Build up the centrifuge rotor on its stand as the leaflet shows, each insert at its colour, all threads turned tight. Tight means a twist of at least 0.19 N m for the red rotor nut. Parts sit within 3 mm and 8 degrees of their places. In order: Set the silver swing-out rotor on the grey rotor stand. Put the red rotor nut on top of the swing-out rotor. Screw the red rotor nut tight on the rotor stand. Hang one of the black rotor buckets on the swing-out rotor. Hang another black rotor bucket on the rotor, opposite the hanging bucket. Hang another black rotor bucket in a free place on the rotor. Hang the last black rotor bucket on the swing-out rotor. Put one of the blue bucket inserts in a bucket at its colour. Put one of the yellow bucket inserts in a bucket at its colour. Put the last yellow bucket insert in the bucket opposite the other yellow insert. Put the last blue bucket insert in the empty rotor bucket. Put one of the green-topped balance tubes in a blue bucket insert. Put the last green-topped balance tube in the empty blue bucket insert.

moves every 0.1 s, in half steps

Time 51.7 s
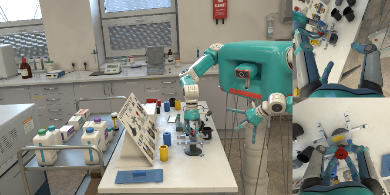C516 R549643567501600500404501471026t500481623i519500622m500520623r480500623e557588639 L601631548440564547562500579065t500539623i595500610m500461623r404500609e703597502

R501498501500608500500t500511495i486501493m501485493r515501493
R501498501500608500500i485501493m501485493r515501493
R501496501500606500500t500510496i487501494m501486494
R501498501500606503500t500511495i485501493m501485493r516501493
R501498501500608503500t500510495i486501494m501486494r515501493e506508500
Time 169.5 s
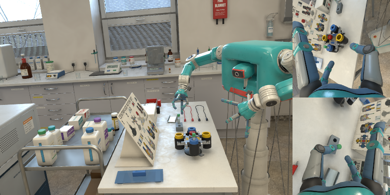C516 R542640657474567430406500535031t500478623i590500614m500522623r408500612e583586759 L591618541450564559576500565060t500537623i596500609m500463623r404500608e680553487

R495520485
R493528481
R495530479
R495526482499498501500t500504500i506500495m500496500r496500496
R496520486m500495500
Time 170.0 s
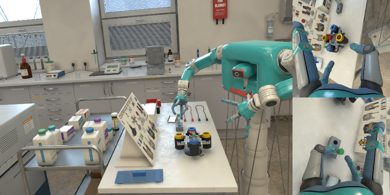C516 R540648652475567430406500534030t500478623i591500613m500522623r408500612e581594754 L591618540450564559576500565060t500537623i596500609m500463623r404500608e680553487

R498512493500500500500t500504500m500495500
R500504497t500504500m500494500
Rt500504500m500494500
Rt500504500m500494499
Rt500504500m500494499
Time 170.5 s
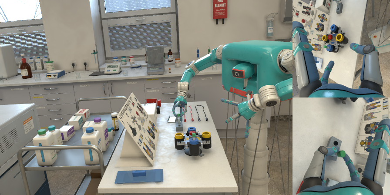C516 R540650651475567430406500534015t500485623i596500609m500513623r408500612e581596753 L591618540450564559576500565060t500537623i596500609m500463623r404500608e680553487

Rt500505500m500494500
Rt500503498m500494497r496500497
Rt500507496i498500502m500488493r499500499
R500492500t500511493i494500505m500483488r502500502
R500482500i493500506m500485491r505500504
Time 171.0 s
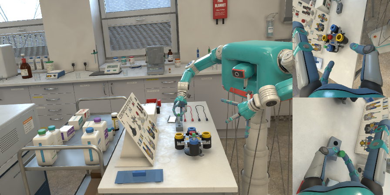C516 R540650651475567430406500534011t500486623i594500611m500511623r407500612e581596753 L591618541450564559576500565060t500537623i596500609m500463623r404500608e680553487

R501470501t500512494i494500505m500485492r505500504
R501460499i495500504r505500504
R502452491i495500503m500484491r505500504
R503446481
R506452463
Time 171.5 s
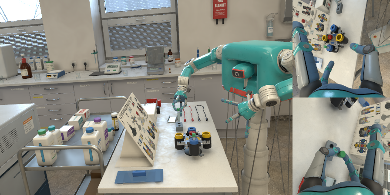C516 R540639649475567430406500534011t500487623i585500617m500511623r414500617e579592753 L591618541450564559576500565060t500537623i596500609m500463623r404500608e680553487

R511458443i495500503e469520462
R514464421e461536439
R516470407i494500503e459546420
R518472401e458544409
R520472400500502500500e459536402
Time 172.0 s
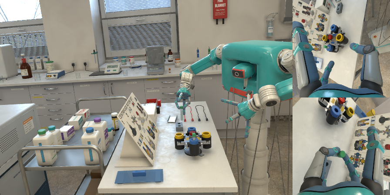C516 R544630627475567430406500534011t500487623i579500621m500511623r415500618e568601735 L591618540450564559576501565060t500537623i596500609m500463623r404500608e680553487

R518472401i497500501
R518472401
R518472401
R520472403
R518476411e483496405
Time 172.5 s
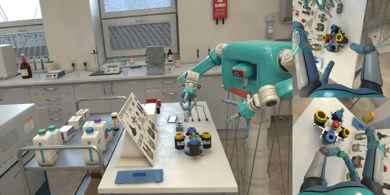C516 R548624602474567430406500535011t500487623i576500621m500511623r415500618e560607706 L591618540450564559576500565060t500537623i596500609m500463623r404500608e680553487

R515484423e490492418
R512492441
R508500461
R505504483
R502504494
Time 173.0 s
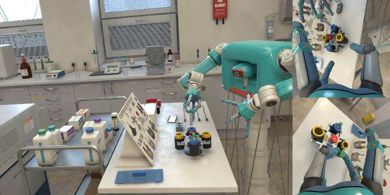C516 R551622585474567430406500535011t500487623i576500621m500511623r415500618e559606691 L591618540450564559576500565060t500537623i596500609m500463623r404500608e680553487

R500502500
R501500501
hold
hold
hold
R501498501
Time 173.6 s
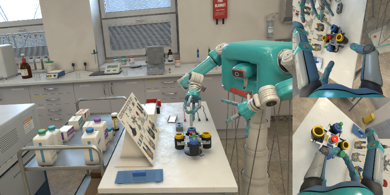C516 R551623585474567430406500535011t500487623i576500621m500511623r415500618e559607691 L591618540450564559576500565060t500537623i596500609m500463623r404500608e680553487

R504502498
R504506498
R503506500
R503506500
R503508500
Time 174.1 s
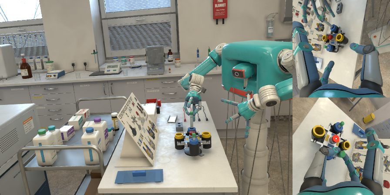C516 R551625585474567430406500535011t500487623i576500621m500511623r415500618e560608691 L591618540450564559576500565060t500537623i596500609m500463623r404500608e680553487

R501508501
R501506501
R501506501
R500506500
R500504500
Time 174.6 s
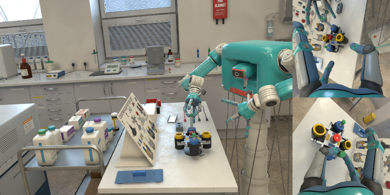C516 R551627585474567430406500535011t500487623i576500621m500511623r415500618e561609692 L591618540450564559576500565060t500537623i596500609m500463623r404500608e680553487

hold
hold
hold
R503504500
R503512500
R503524500
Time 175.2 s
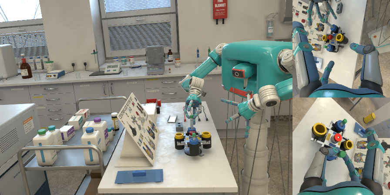C516 R551630584474567430406500535011t500487623i576500621m500511623r415500618e561610692 L591618540450564559576500565060t500537623i596500609m500463623r404500608e680553487

R501532501
R501536501
R503536500t500508496m500487493
R503528500t500503499m500495498
R501516501t500499500m500501500
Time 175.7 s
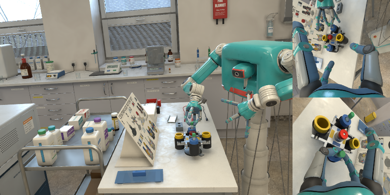C516 R551639584474567430406500535012t500486623i576500621m500512623r415500618e565614693 L591618540450564559576500565060t500537623i596500609m500463623r404500608e680553487

R501506501t500498500m500502500
Rt500497499m500503499
Rt500496500m500504500
Rt500496500i509500495m500506500r495500496
Ri512500494r494500496
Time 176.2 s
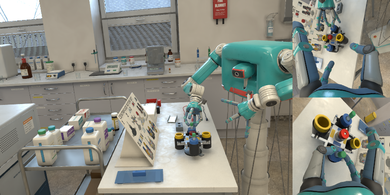C516 R551640584474567430406500535023t500481623i580500619m500517623r413500616e565615693 L591618540450564559576500565060t500537623i596500609m500463623r404500608e680553487

Ri515500491r493500495
Ri512500492r492500494
R501496501i508500493 L497498497499500499500t500498500m500503500
R501492501i505500496 L488502492499498499500t500494499i499500501m500509498r502500502
R501484501i502500498r497500497 L472510483499496499500t500498500i500500499m500503500r499500500
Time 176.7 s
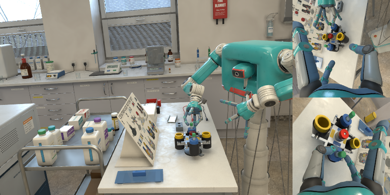C516 R551639585474567430406500535026t500481623i594500611m500520623r406500611e565615693 L590618540450564558576500565055t500535623i596500609m500466623r404500609e679554487

R503476503500498500500i503500497e487486502 L453518472498492496500m500499500
R509468511500494500500t500492500m500508500 L434520466495490493500
R519460527500488500500t500484500i503500497m500516500r498500498 L420520466494488495500i502500498
R531452544497480500500t500485500m500516500 L414520480494488495500i502500498
R542448558497472500500t500490500 L415516502493488493500i502500498e414512506
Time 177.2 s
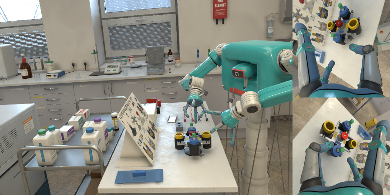C516 R557629592483566427403500523054t500466623i594500611m500534623r407500611e562610699 L568625532448569550569499573055t500534623i593500612m500466623r405500609e664562486

R548448567497468500500r498500498 L421518526493486493500e407500514
R545452564497470500500 L429522547494486495500i502500498
R537462552497476500500 L441530560494488495500i502500498
R526474534499482501500r498500498 L453536562494488495500i502500498
R515484519500490500500 L464538556496490496500i502500498
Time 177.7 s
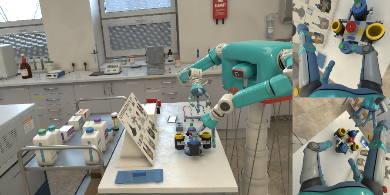C516 R567619605499565424400499501060t500463623i594500610m500537623r408500612e559602715 L551634546447575540560500580055t500534623i591500613m500466623r405500609e639563493

L475534540497492497500
Rr496500496 L487526523
L498516509i504500497
L501508501
hold
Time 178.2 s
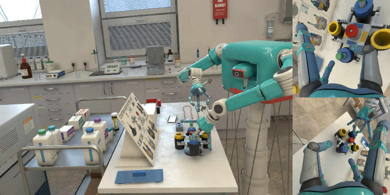C516 R567619606500565424400500500060t500463623i594500610m500537623r408500612e558601716 L548640550447576538558500582055t500534623i592500613m500466623r405500609e632567496

Li503500497
Li503500497
Li503500497
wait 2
L500502500
L500508500
L500514500
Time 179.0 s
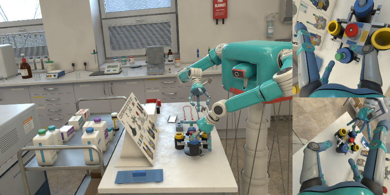C516 R567619606500565424400500500060t500463623i594500610m500537623r408500612e558601716 L548641550447576538558500582055t500534623i593500611m500466623r405500609e632568496

L500516500
L501518499
L503516500
L501510501
L500506500
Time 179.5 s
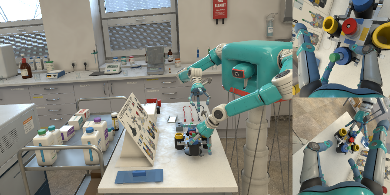C516 R567619606500565424400500500060t500463623i594500610m500537623r408500612e558601716 L548646550447576538558500582055t500534623i593500611m500466623r405500609e631571497

hold
hold
Lt500496500m500504500r499500499
Lt500495500m500505500
Lt500495500
Lt500495500m500504500
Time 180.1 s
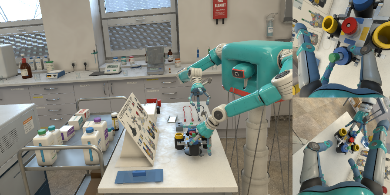C516 R567619606500565424400500500060t500463623i594500610m500537623r408500612e558601716 L548646550447576538558500582045t500529623i593500611m500470623r405500610e631571497

Lt500495500m500504500
Lt500495500m500504500
Lt500501500m500504500
Lt500497499m500503499
Lt500491497i501500499m500512496r501500500
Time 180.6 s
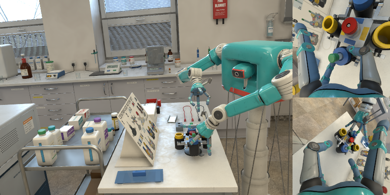C516 R567619606500565424400500500060t500463623i594500610m500537623r408500612e558601716 L548646550447576538558500582039t500526623i593500611m500473623r405500610e631571497

L501498501t500484494i499500501m500519492r503500503
Lt500483493i496500503m500522490r505500504
Lt500483493i495500504m500523490r505500504
Li495500504r505500504
Li495500503r505500503
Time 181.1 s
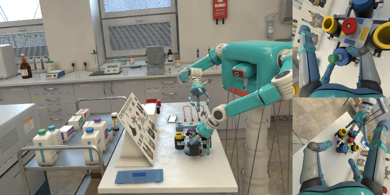C516 R567619606500565424400500500060t500463623i594500610m500537623r408500612e558601716 L548646550447576538558500582036t500524623i587500616m500474623r412500616e631571497

Li497500502r503500502
hold
Li496500502r504500502
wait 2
Lt500488495i498500501m500517493r502500501
L500496500t500496498i501500500m500506498r499500500
L499496501t500501500i502500499m500499500r498500499
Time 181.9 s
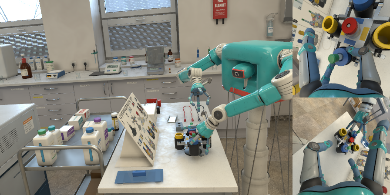C516 R567619606500565424400500500060t500463623i594500610m500537623r408500612e558601716 L548646550447576538558500582038t500525623i582500619m500474623r418500619e631571497

Lt500502500m500498500
Lt500503500m500497500
Lt500504500m500496500
Lt500504500i507500496r493500496
Lt500503500i510500493r490500493
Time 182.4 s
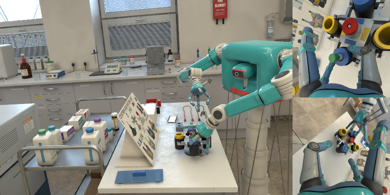C516 R567619606500565424400500500060t500463623i594500610m500537623r408500612e558601716 L547646550447576538558500582047t500530623i584500618m500470623r416500618e631571497

L501496501r491500493
L501492501i507500494r493500494
L501486499i505500496r495500496
L503480497i504500497r496500497
L509470490501502501500t500505500m500495500
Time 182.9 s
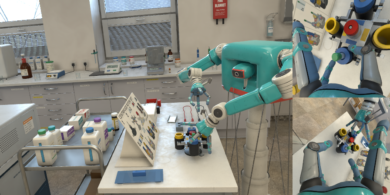C516 R567619606500565424400500500060t500463623i594500610m500537623r408500612e558601716 L548644550447576538558500582049t500531623i595500609m500469623r404500609e631570497

L518460476502504504500i501500499
L529454459503506505500
L539450444504508504500
L552450439504510504500m500499500
L562456443506512505500
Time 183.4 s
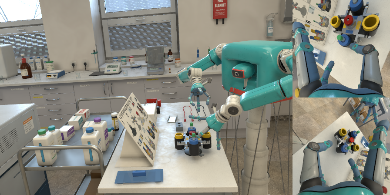C516 R567619606500565424400500500060t500463623i594500610m500537623r408500612e558601716 L558631536447572545564499577059t500536623i595500610m500464623r404500609e646563490

L573466458506514505500i502500498
L581474475505514507500
L585474498505512507500
L588470519506512505500
L581468532506512505500
